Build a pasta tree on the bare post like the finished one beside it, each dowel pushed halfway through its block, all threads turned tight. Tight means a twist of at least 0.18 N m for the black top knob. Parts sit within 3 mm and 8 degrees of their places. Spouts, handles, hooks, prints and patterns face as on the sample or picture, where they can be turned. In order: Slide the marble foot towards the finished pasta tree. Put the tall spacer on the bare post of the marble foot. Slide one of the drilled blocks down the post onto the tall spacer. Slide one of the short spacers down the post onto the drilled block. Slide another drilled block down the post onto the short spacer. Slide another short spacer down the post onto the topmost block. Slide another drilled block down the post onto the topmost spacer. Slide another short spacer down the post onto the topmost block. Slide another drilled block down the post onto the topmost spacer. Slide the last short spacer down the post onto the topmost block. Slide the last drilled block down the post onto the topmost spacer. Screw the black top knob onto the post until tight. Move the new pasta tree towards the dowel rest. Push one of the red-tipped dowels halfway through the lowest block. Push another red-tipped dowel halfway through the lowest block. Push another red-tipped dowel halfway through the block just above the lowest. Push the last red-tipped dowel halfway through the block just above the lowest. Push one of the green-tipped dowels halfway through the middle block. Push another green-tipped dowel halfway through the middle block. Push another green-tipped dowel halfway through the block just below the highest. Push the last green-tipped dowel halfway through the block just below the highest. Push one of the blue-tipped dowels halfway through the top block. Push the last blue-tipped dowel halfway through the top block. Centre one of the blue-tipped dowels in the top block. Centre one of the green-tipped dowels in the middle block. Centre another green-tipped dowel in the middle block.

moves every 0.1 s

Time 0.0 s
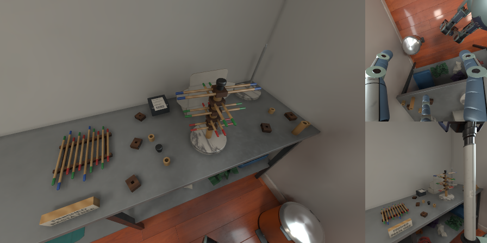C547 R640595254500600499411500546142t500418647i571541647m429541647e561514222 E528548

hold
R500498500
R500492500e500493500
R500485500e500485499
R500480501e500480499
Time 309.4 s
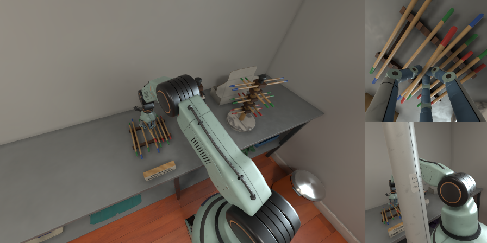C550 R445678384487599497579513560005t500483646i505504647m493504647e496568328 E478550

R516485499505482500500
R517487499504482499500
R517488499504482499500
R518489499505482499500
R519491499505481499500
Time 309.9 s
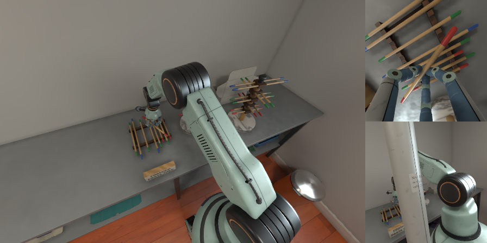C550 R455671383488599501554506584005t500483646i505504647m493504647e501557325 E478550

R519492499505482498500
R519493499505482498500
R518493499504482498500m505498497
R519494499504482498500
R520494499505482498500i496497497
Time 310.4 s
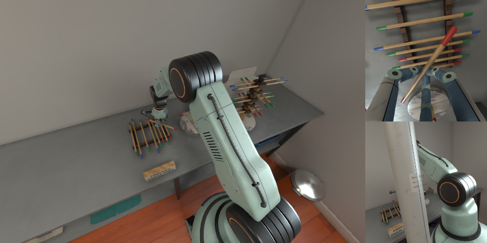C550 R465667383489599506523496597005t500483646i505504647m493504646e506550323 E478550

R520495499505482497500
R520495500504482497500
R520495500504482497500t500504499
R520496500504482497500
R519496499504482497500
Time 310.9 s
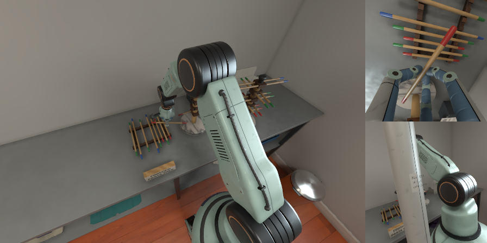C550 R476665383491599511488488599005t500483647i506504646m493504646e512544321 E478550

R518496500504482497500
R516496500504482497500
R513497500504484497500
R511498499503488497500
R507499500502492498500
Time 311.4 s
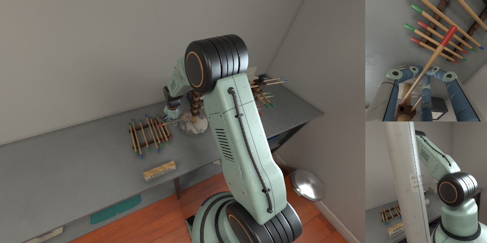C550 R484663383492599515460483590005t500483647i506504646m493504646e516540319 E478550

R503500500501496499500
R501500500
hold
R500500500500500500500
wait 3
R501500502501501499500
R503500506501502497500
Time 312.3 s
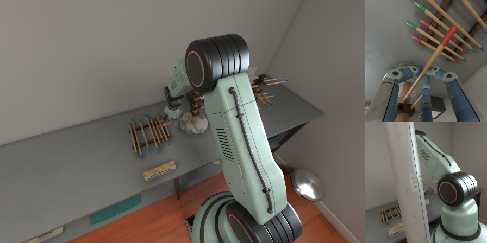C550 R484663384493598516458482589005t500483647i506504646m493504646e516539319 E478550

R505501508501503496500
R507501508501502497500
R508500506501501498500
R510499505
R512500505
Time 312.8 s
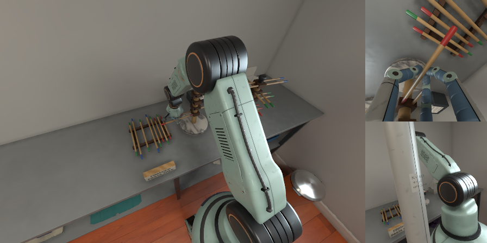C550 R489663387498598518460483590005t500483647i506504646m493504646e516540320 E478550

R513500506
R511500505
hold
R501500501
hold
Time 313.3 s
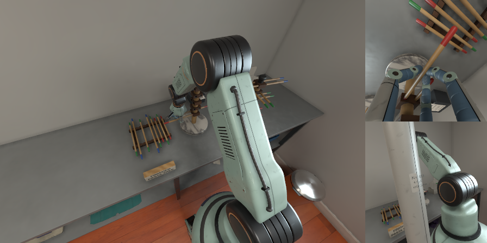C550 R493663389498598518460483590005t500483647i506504646m493504646e518541321 E478550

hold
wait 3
R503500501
R511500504
R517500507
R519500509
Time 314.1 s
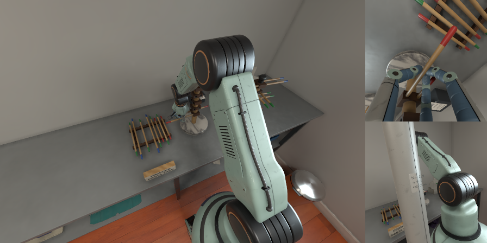C550 R497663391498598518460483590005t500483647i506504646m493504646e520541322 E478550

R517500508501500500500
hold
hold
R500500500
hold
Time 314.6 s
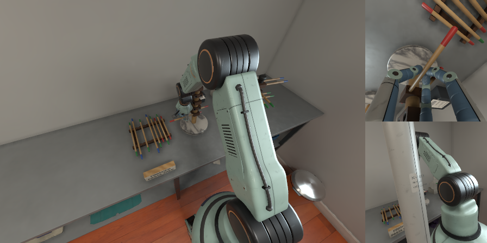C550 R501663393498598519460482590005t500483647i506504646m493504646e523541323 E478550

hold
Rm504498498
Rt500502499i501500499m500500499
Rt500500499i507503500m494503500
Rt500499500i510505500m492505500
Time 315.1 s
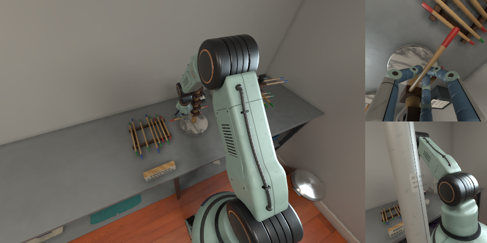C550 R501663393498598519460482590010t500483646i509506646m490506646e523541323 E478550

Ri509504501m492504501
Ri505503501
Rm498501500
hold
hold
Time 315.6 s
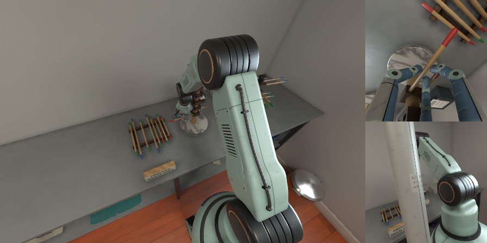C550 R501663393498598519460482590020t500482647i515509647m484509646e523541323 E478550

R496491496
R491485493500497500500
R482488489500491499500
R475497487500485498500
R471500487500482498500
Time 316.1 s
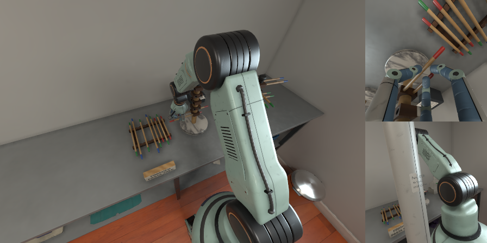C550 R492659388497598518446483582020t500482647i515509647m484509646e520538319 E478550

R471501488499481499500
R471501488499481499500
R472503488500482498500
R477509491500487499500
R485515496500493500500
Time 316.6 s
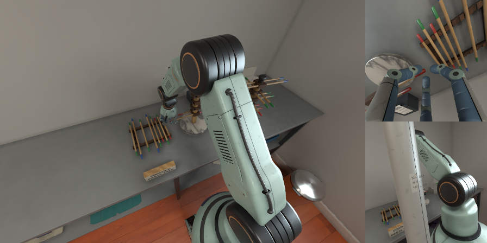C550 R478662382494598516424485563020t500482647i516509647m484509646e514539317 E478550

R499512502500497500500
R511505505
R518500507
R521499508
R523499509
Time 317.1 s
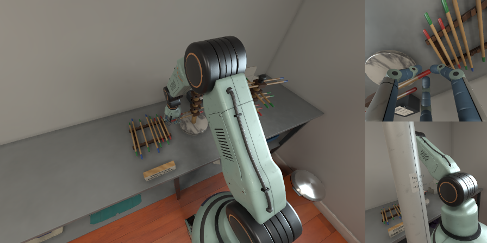C550 R486664386494598516423485562020t500482647i516509647m484509646e515541320 E478550

R526498510
R526498509
R522498508
R516498506
R510499504
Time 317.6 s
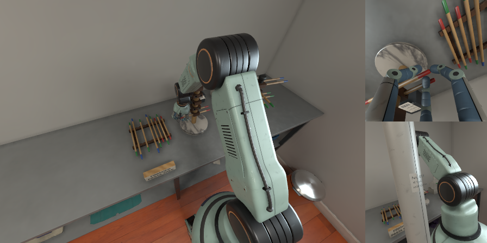C550 R497663390493598516423485562020t500482647i516509647m484509646e522540321 E478550

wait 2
R500500500
hold
R499500500
R495500498
R492500497
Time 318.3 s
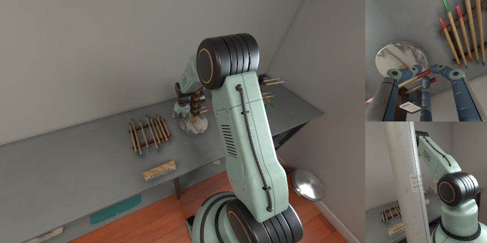C550 R497663390494599516423485562020t500482647i516509647m484509646e522540321 E478550

hold
hold
R503500501
R506500502
R506500502
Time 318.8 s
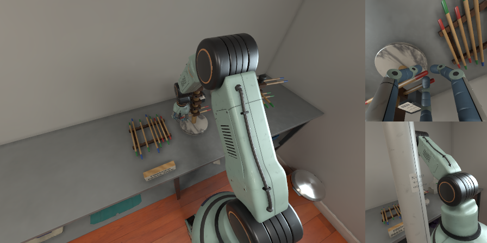C550 R496663390494599516423485562020t500482647i516509647m484509646e522540321 E478550

R504500501
hold
hold
hold
R496500499
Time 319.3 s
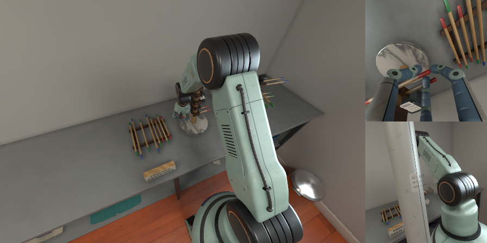C550 R497663390494598516423485562020t500482647i516509647m484509646e522540322 E478550

R492500498
R493500498
R498500500
R503500501
R506500502
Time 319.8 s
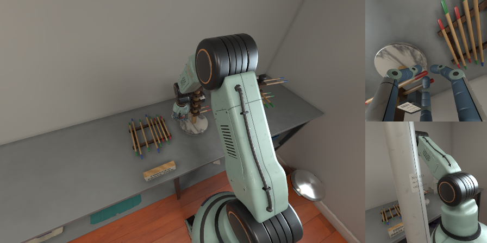C550 R496663390494599516423485562020t500482647i516509647m484509646e521540321 E478550

R505500502
R503500501
R502500501
hold
hold
hold
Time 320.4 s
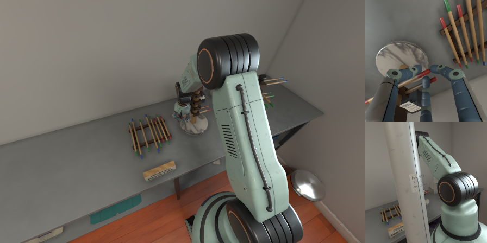C550 R497663390494599516423485562020t500482647i516509647m484509646e522540322 E478550

R495500497
R491500496
R496500498
R503500501
R506500502
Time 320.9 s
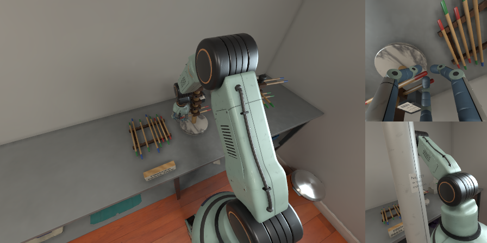C550 R496663389494598516423485562020t500482647i516509647m484509646e522540321 E478550

R505500502
R503500501
hold
hold
R498491498t500498500i502501500m498501501
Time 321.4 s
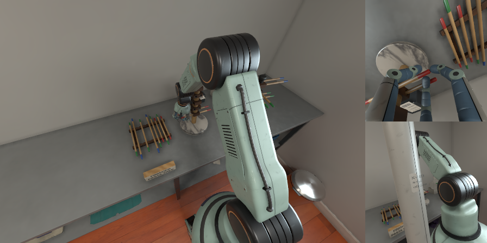C550 R497663390494598516423485562020t500482647i516509647m484509646e522540322 E478550

R495484496499500500500t500501499i499499499m501500500
R483484494497499501500t500501500i499499500
R471491494494498502500
R462506495492498503500
R458520496491498503500
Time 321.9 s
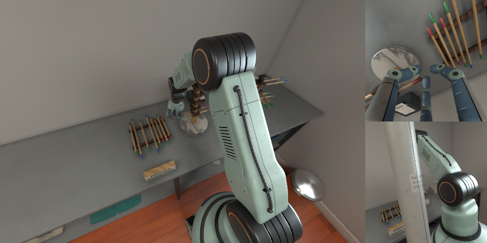C550 R486658387491599508422488561019t500482647i515509647m485509646e518540321 E478550

R460530498491498504500
R464534499492498504500
R467537500494498503500
R471537500496498502500
R478529499
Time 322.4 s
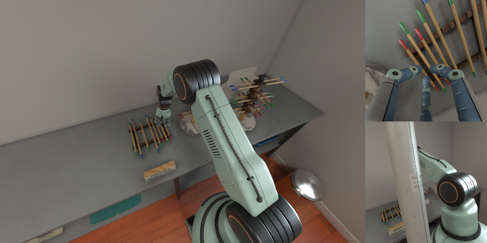C550 R467677386487599494420493560019t500482647i515509647m485509646e507559330 E478550

R486519499499500501500
R493510500
R497505500
hold
hold
